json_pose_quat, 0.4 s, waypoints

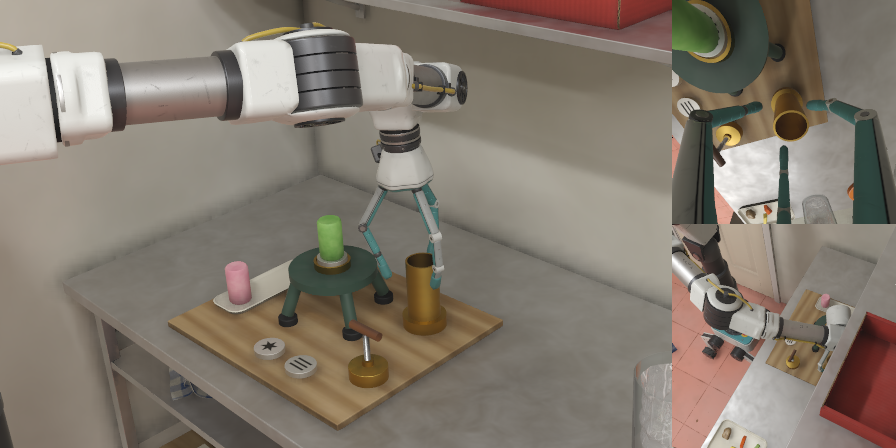R 677 -164 114, 2 -7 -100, 72 -69 6, 84, tips 0 -44 200, 41 22 198, -47 27 200. Camera -252 -1180 873, 55 71 -44, 77 -64 -8
{"arm": {"position": [0.677, -0.164, 0.114], "rotation": [0.036, 0.918, 0.394, -0.003], "gripper": 0.084, "thumb": [0.000, -0.044, 0.200], "index": [0.041, 0.022, 0.198], "middle": [-0.047, 0.027, 0.200]}}

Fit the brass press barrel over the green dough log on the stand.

{"arm": {"position": [0.677, -0.161, 0.113], "rotation": [0.044, 0.918, 0.394, -0.002], "gripper": 0.077, "thumb": [0.000, -0.043, 0.200], "index": [0.038, 0.022, 0.199], "middle": [-0.041, 0.024, 0.199]}}
